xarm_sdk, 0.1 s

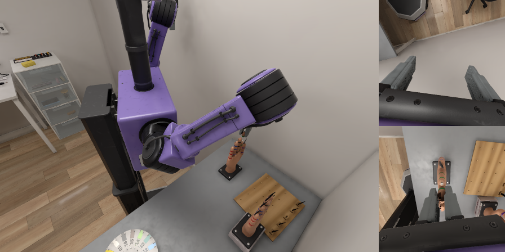R 454 -81 266, 0 0 -100, 57 -82 0, 16. L 250 500 597, 0 0 -100, 0 100 0, 94. Base. Camera 45 -566 816, 22 72 -66, 96 -28 1
right.set_servo_cartesian([454.0, -81.3, 265.8, 179.7, 0.1, 34.8])
right.set_gripper_position(141)
left.set_servo_cartesian([249.6, 500.2, 597.4, -180.0, 0.0, 180.0])
left.set_gripper_position(850)
base.move(0.0, 0.0, 0.0)

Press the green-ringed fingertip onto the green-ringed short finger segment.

right.set_servo_cartesian([456.2, -80.3, 254.7, 179.7, 0.1, 34.8])
right.set_gripper_position(0)
left.set_servo_cartesian([249.7, 499.8, 597.5, -180.0, 0.0, 180.0])
